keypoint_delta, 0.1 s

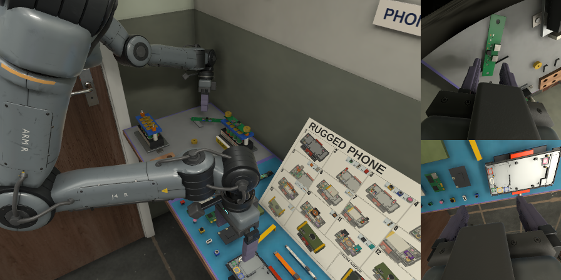R 46 571 389, 0 100 0, 51 0 -86, 94. L -35 639 1082, -5 95 -32, -5 -32 -94, 39. Base. Camera 1497, -1 60 80, 100 2 0

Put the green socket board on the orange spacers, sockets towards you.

R500500500 L501499498501502502501501502 B500500500
